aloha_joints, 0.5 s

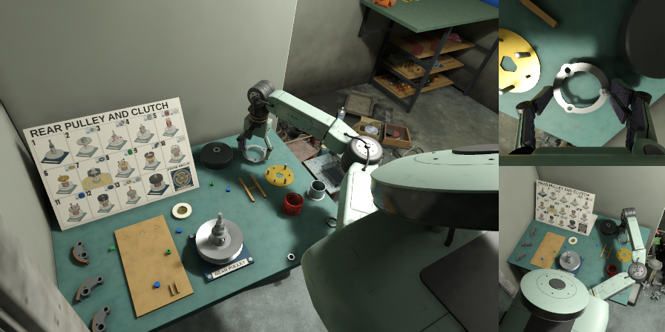R joints 50 98 -85 78 -83 96 -95, 809 -108 878, -1 1 -100, 83 56 0, 94. Torso joints 611. Base. Camera 51 379 1699, 60 -37 -71, -46 -88 7
[0.878, 1.705, -1.487, 1.370, -1.445, 1.682, -1.656, 0.79, 0.611, 0.000, 0.000, 0.000]

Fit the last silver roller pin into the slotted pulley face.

[0.874, 1.702, -1.492, 1.366, -1.455, 1.671, -1.659, 0.76, 0.612, 0.000, 0.000, 0.000]
